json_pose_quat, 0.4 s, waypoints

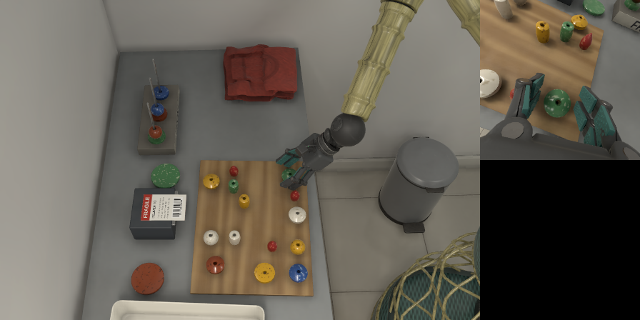R 694 -147 42, 58 17 -79, 28 -96 0, 65. Base. Camera 688 596 1234, 10 -54 -84, -98 -18 -1
{"arm": {"position": [0.694, -0.147, 0.042], "rotation": [0.046, -0.938, -0.135, -0.317], "gripper": 0.065}, "base": [0.000, 0.000, 0.000]}

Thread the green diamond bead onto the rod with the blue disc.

{"arm": {"position": [0.694, -0.147, 0.041], "rotation": [0.046, -0.937, -0.135, -0.318], "gripper": 0.040}, "base": [0.001, 0.000, 0.000]}
